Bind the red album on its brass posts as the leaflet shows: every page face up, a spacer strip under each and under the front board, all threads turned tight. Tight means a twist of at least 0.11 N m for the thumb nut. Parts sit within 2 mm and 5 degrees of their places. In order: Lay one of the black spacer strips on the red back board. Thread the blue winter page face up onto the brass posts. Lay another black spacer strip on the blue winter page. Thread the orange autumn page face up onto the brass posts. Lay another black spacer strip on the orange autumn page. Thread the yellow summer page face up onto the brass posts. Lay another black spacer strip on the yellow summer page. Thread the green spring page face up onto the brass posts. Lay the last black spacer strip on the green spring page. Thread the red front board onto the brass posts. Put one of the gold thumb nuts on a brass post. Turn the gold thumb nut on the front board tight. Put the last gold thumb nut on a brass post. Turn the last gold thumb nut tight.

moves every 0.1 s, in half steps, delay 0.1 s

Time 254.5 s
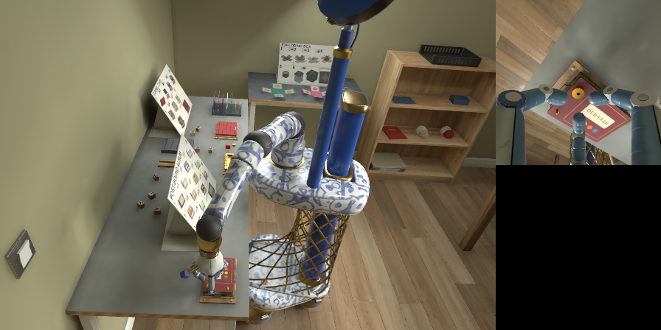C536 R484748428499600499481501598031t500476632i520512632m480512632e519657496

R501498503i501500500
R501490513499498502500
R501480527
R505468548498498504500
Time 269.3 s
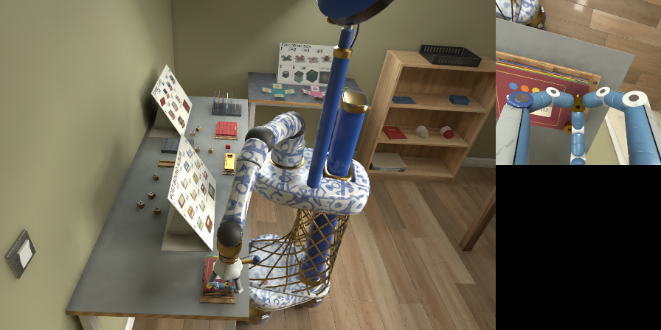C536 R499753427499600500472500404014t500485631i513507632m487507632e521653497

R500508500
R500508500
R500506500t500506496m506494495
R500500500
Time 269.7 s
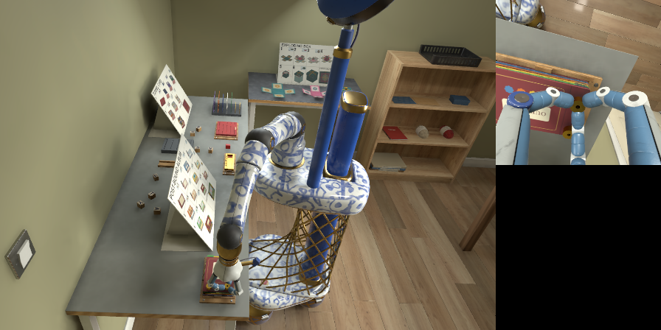C536 R499755427499600500472500404014t500485631i513507632m487507632e521654496

hold
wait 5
R500500500500518500500
R500500500500546500500
R502500501499572502500
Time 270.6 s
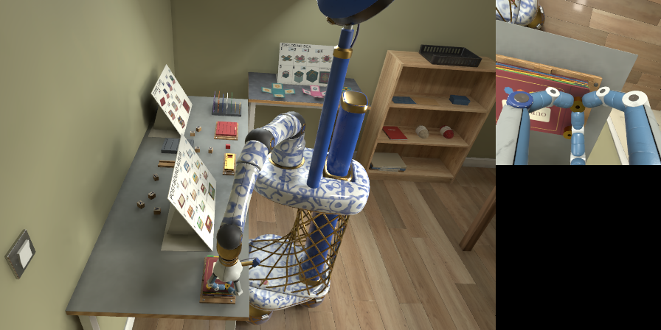C536 R499755427499600500467500406014t500484631i514507632m487507632e521654496

R502500501501588503500
R502500501502596501500
R500500500500598500500
R500500500499600502500
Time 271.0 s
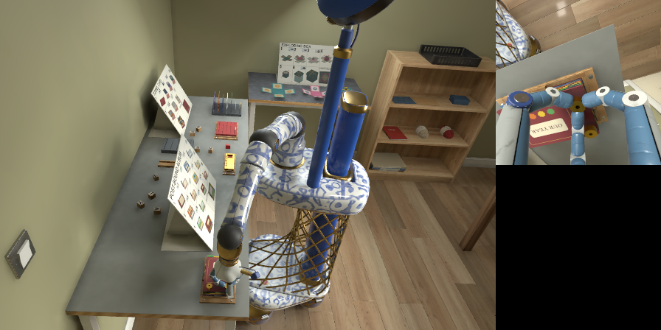C536 R499755427499600500418499443014t500484631i514506631m487507632e524654495

R501500498499598502500
R501500498500598500500
R501500498500598500500
R501500498501598503500
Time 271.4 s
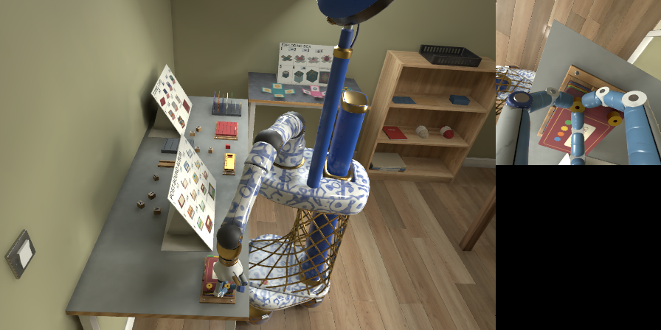C536 R499755428500600500401500515014t500484631i513506631m487507632e528654493

R501500498501598503500
R501500498500598500500
R501500498500596500500
R501500498499598502500
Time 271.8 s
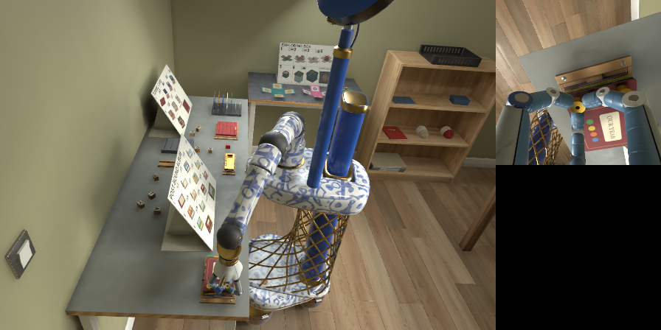C536 R499755428500600500437500578014t500485631i513507631m486507632e532654492

R501500498501598503500
R501500498502590501500
R499500497500578500500t500505498m506494496
R499500497500552500500t500502499i497498498m503497498
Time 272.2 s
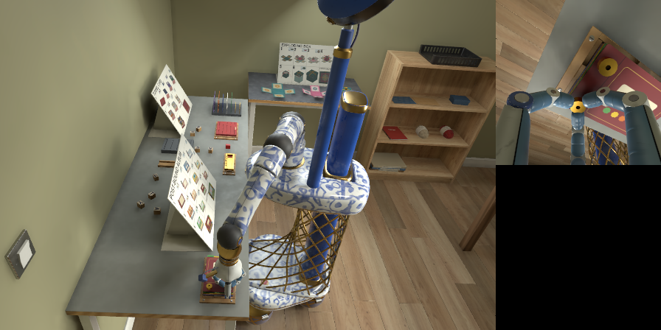C536 R499755428499600500497500600014t500485631i513507632m487507632e536655490

R499500497500524500500t500499500i499500500m500499500
Ri501500500m499500500
Rt500498500i501500500m499500500
R500502500t500497500i502500500m498500500
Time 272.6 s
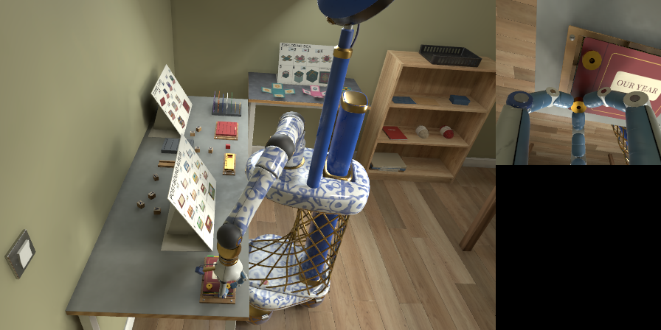C536 R499755427499600499530501596017t500484631i514508632m486508633e537655490

Rt500496500i503501499m497501499
Rt500494500i506503499m494503499
Rt500495501i506504500m495503500
Ri504503501
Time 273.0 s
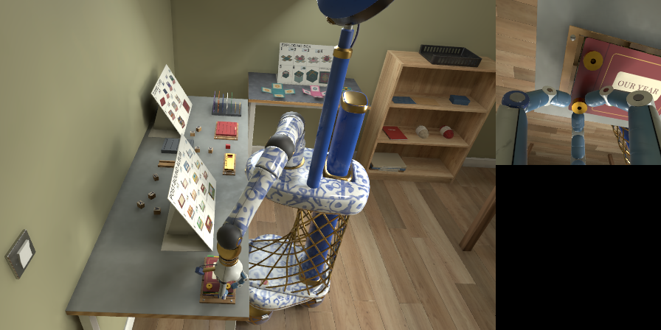C536 R499755427499600499529501596024t500479631i518510631m482510632e537655490

R499500502i501501501
hold
hold
Rm500501500
R501498503500494500500t500498500i501501500m499501500
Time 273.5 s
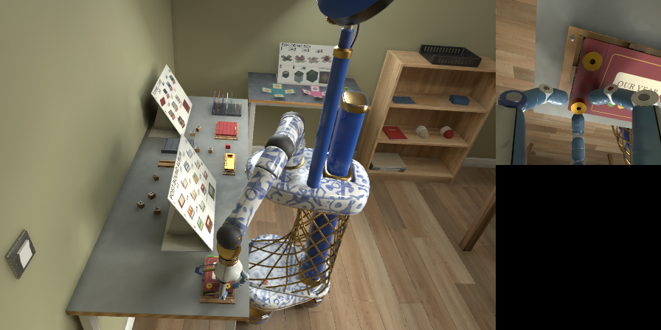C536 R499755427499600499529501596032t500476632i521512632m479511632e537655490

R499496502500488500500
R500494500500472500500
R500494500500450500500
R500496500500436500500
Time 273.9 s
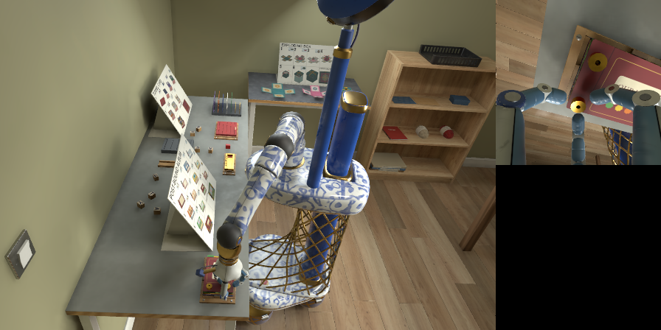C536 R499754428499600500513500599035t500474632i522513633m478512632e536654490

R500498500500428500500
R500498500500416500500
R499498502500402500500
R499498502499394497500
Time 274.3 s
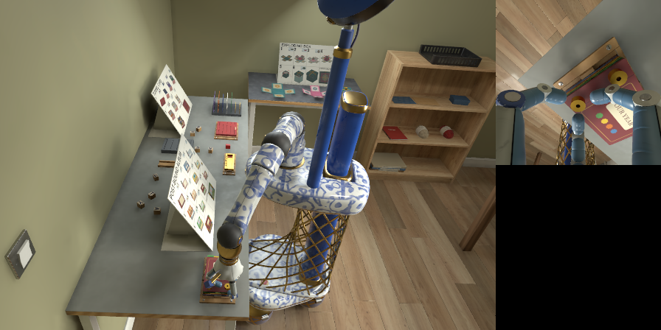C536 R499754428499600500454499589035t500474632i522513633m478512632e533653491

R500500500499394497500
R500500500500390500500
R500498500500392500500
R502498501501392498500
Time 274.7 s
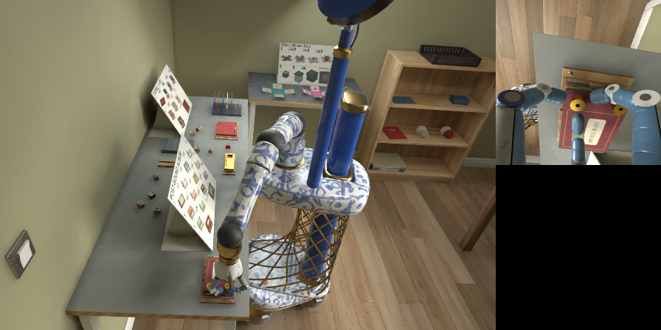C536 R499754428499600500404499527035t500474632i522513633m478512632e529653493

R499500502501390498500
R499500502499392497500
R500500500499392497500
R500498500500392500500
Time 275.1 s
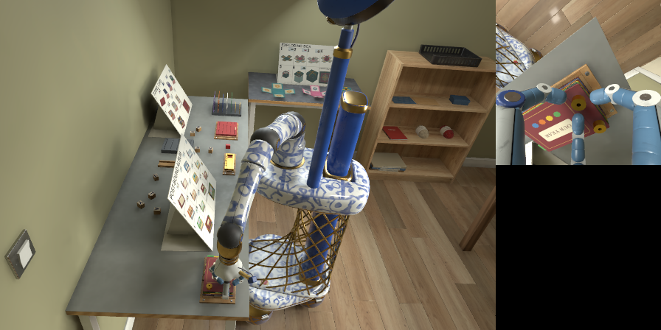C536 R499754428499600500415499448035t500474632i522513633m478512632e525653495

R499498502500390500500
R501498503501392498500
R499500502501392498500
R500500500501392498500
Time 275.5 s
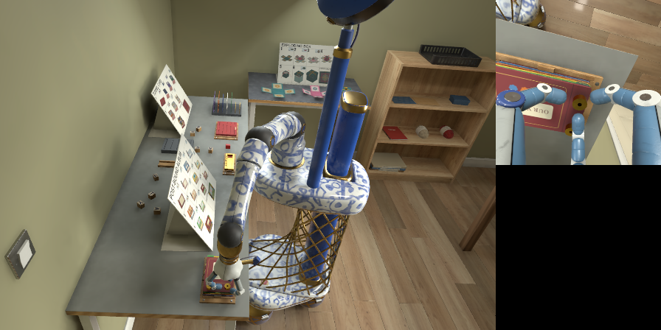C536 R499754428499600500471500404035t500474632i522513633m478512632e521653497

R500500500501392498500
R500498500500392500500
R500498500498392499500
R500500500499392497500
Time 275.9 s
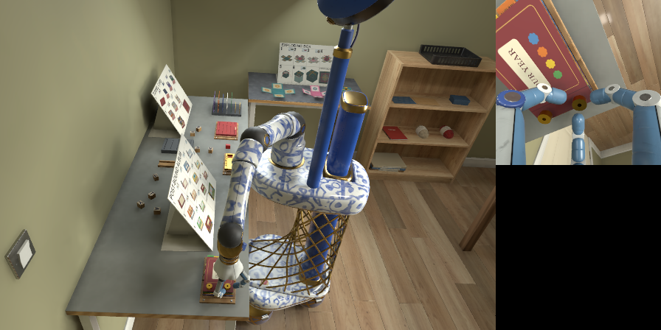C536 R499754428499600500560501420035t500474632i522513633m478512632e517654498

R499500502501390498500
R499500502500390500500
R502498501500392500500
R500498500501392498500
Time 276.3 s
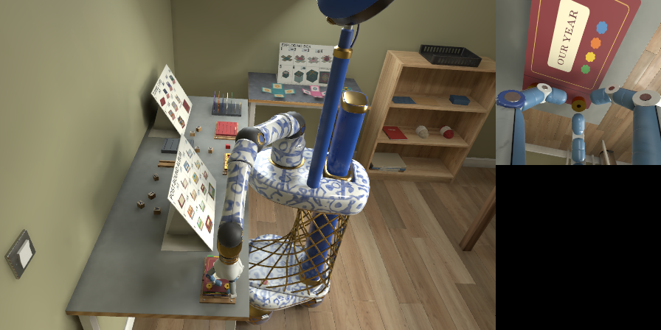C536 R499754428499600499600501491035t500474632i522513633m478512632e513656500

R500500500501392498500
R499500502500392500500
R502498501498390499500
R502500501501400498500
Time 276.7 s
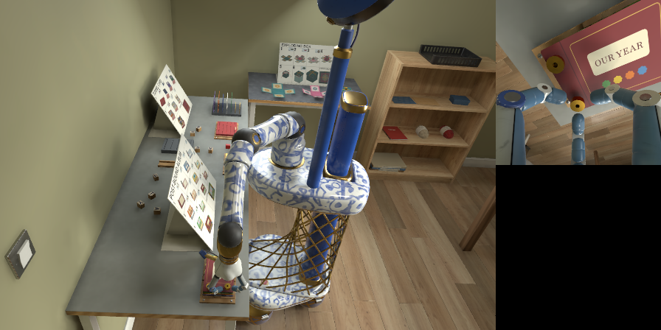C536 R499754428499600500581501558035t500474632i522513633m478512632e510658502

R500500500501414498500
R500498500500440500500
hold
R500500500500496500500
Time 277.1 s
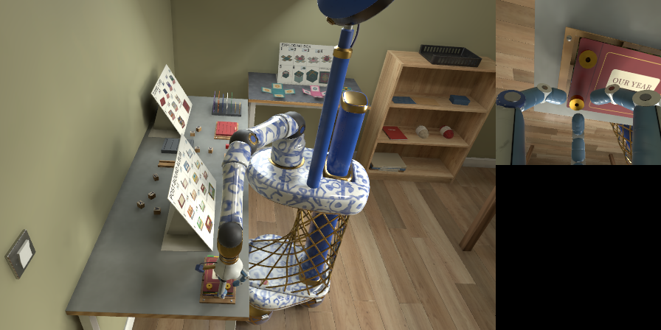C536 R499754428499600500529500596035t500474632i522513633m478512632e508660503

hold
Rt500501500
Rt500506500i496497500m504498500
R501504498498500499500
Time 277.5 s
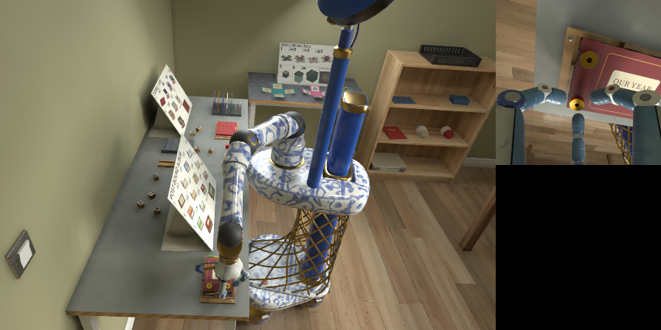C536 R499754428499600500529500596034t500475632i522513633m478512632e508660502

R501506498i496497500m504498500
R501504498500502500500t500503500i496498500m504498500
R501502498500504500500i496498500m504498500
R500502500500506500500t500503500i496498500m504498500
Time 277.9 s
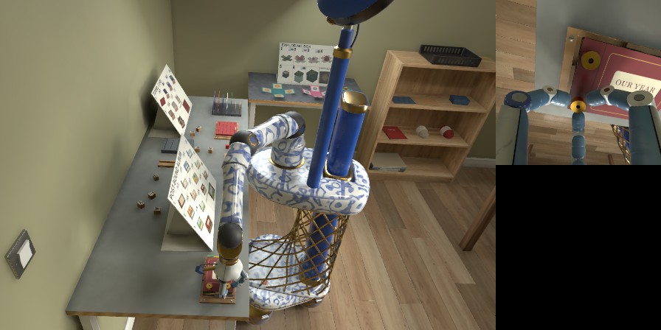C536 R499755427499600500529501596024t500480632i518510633m483510632e508661502

R500500500499524502500t500503500i496498500m504498500
R500500500499552502500t500504500i496498500m499500500
R500500500500578500500t500504500i499500500m499500500
R500500500500596500500t500500499i498499499m502498499
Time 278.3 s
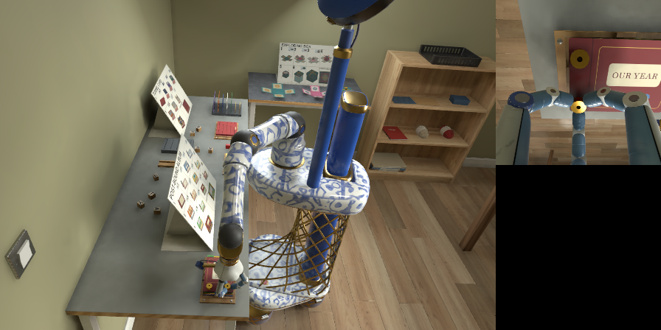C536 R499755427499600499555501584017t500484633i514508633m485509633e508660502

R501500503499604502500t500502498i494497496m507496497
R502498501499608502500t500505496i490495493m510494494
R500498500500608500500t500507496i488495492m511494493
R500498500500606500500
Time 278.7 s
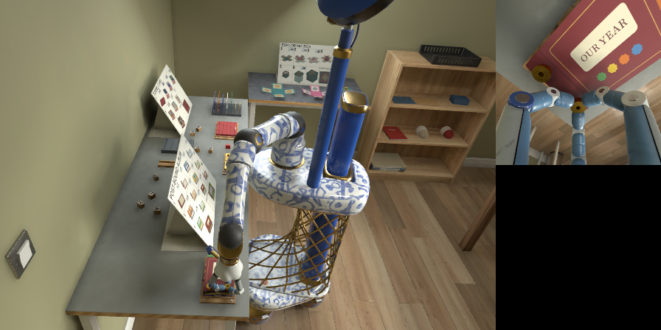C536 R499755427499600499598501520014t500485632i513506632m487508632e511658501

R500498500499606502500t500506496m510494493
R500498500499606502500
R500498500499606502500i489497493
R500498500500608500500
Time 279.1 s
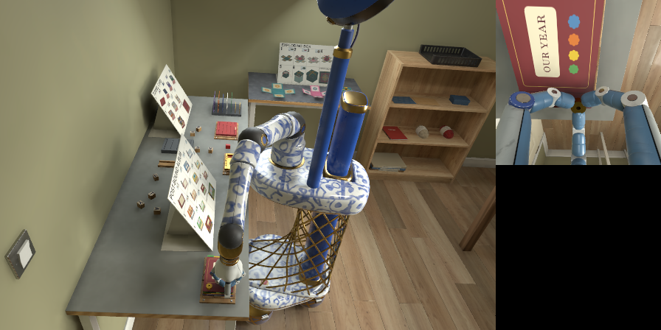C536 R499755428498600499582501443013t500486632i513505632m487508632e515655499

R500498500500606500500
R500498500500606500500
R500498500500606500500
R500498500500606500500
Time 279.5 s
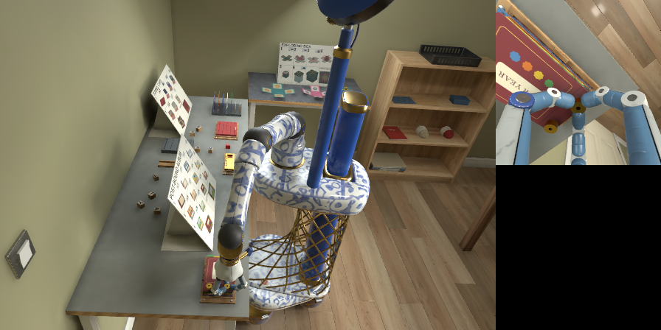C536 R499755428499600500514500401013t500486632i513506632m487508632e519654497

R500498500501606503500
R500498500501608503500
R500498500500608500500
R500498500500606500500
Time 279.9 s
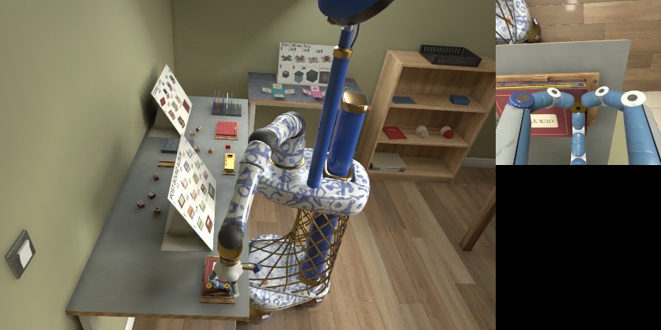C536 R499755427498600500438499421013t500486631i513506632m487508632e523654495

R499498502499606502500i489498494m510493493
R501500503499606502500
R499498502499606502500
R500498500500606500500
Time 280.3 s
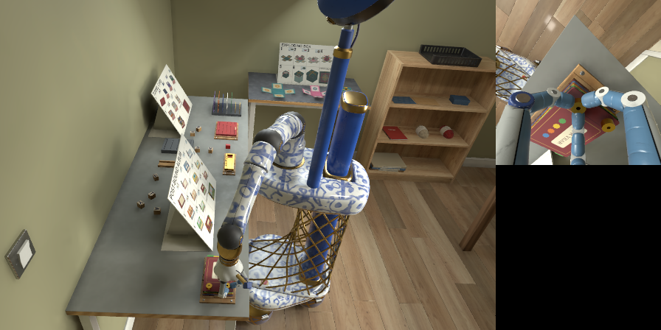C536 R499755428499600500400499490013t500486631i513506632m486508632e527653494

R502500501500606500500
R499500502499608502500
R499498502499608502500
R501498503500606500500
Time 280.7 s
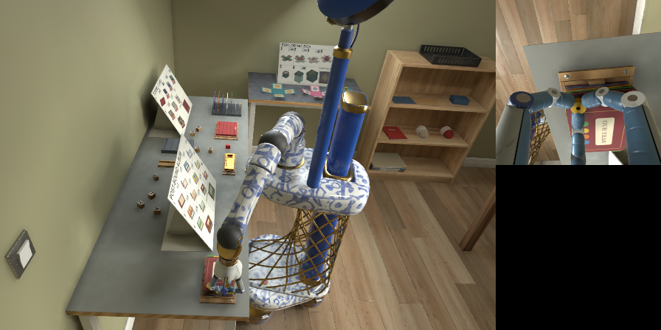C536 R499755428499600500425500566013t500486631i513506632m486507632e531653492

R502500501500606500500
R500500500502606501500
R500498500502598501500
R502498501499584502500t500505497
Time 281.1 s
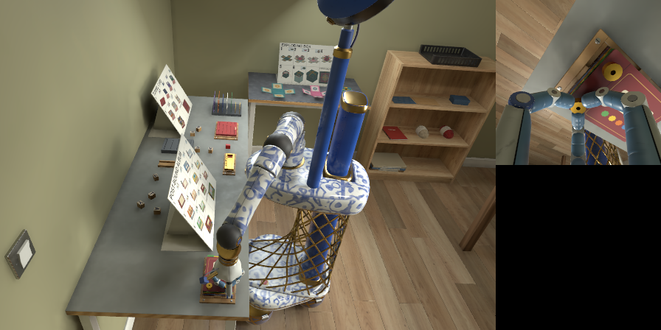C536 R499755428500600500495500600013t500486631i513506632m486507632e535654490

R502498501499558502500t500502499i495499498m505497497
R502498501500526500500t500499500i499500500m501500500
Ri501500500m499500500
Rt500499499i501501499m499501499
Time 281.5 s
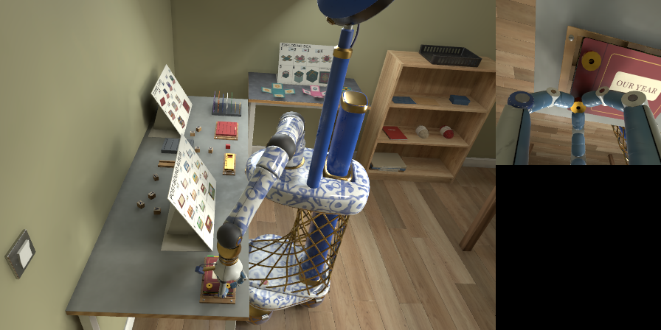C536 R499755428499600499530501595015t500484632i514506633m486508633e537655490

Rt500498499i501502499m498501499
Rt500497499i502502499m497502499
Rt500492500i507505499m494503500
Rt500494501i506505500
Rm497502501
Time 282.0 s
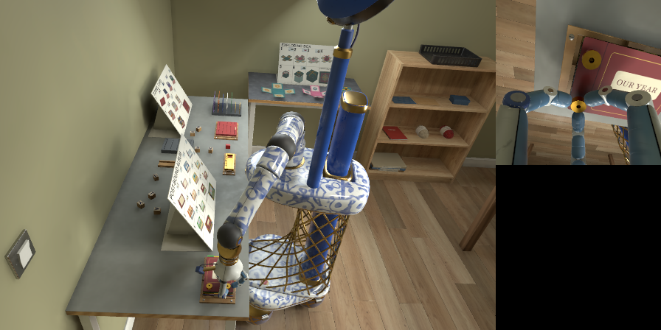C536 R499755428499600499530501596024t500480631i517509632m482510632e538655490

Rt500499501i501501501
R499498502500496500500
R499496502500488500500
R500494500500470500500
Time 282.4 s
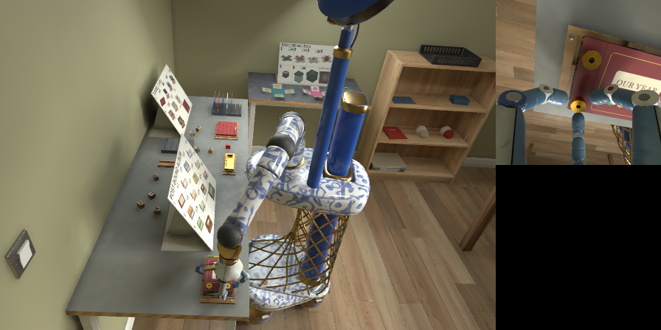C536 R499755428499600499528501596032t500476632i521512633m479512633e537654490

R500494500500450500500
R500496500500436500500
R498498499500428500500
R498498499500416500500
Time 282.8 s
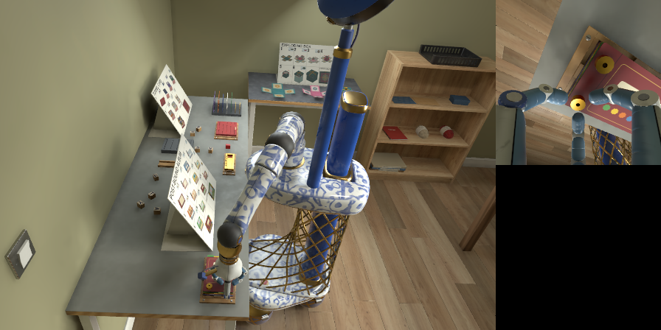C536 R499754428499600500494500600032t500476633i521512633m479512633e536653491

R500498500500402500500
R499500502501394498500
R499500502501392498500
R500500500499392497500
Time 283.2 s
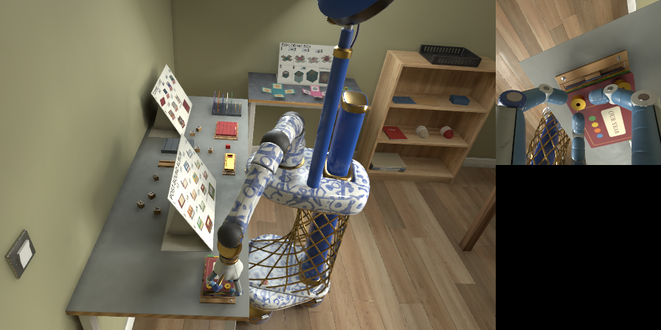C536 R499754428499600500430499572032t500476633i521512633m479512633e532653492

R500498500499392497500
R500498500500392500500
R500500500500392500500
R500500500501392498500
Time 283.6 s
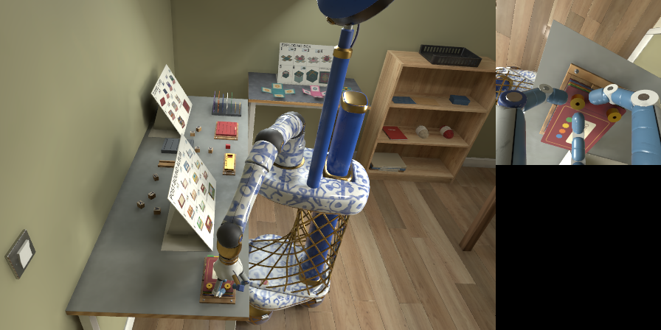C536 R499754428499600500400499497032t500476633i521512633m479512633e528652494

R499500502501392498500
R500498500500392500500
R502498501500392500500
R500500500501390498500
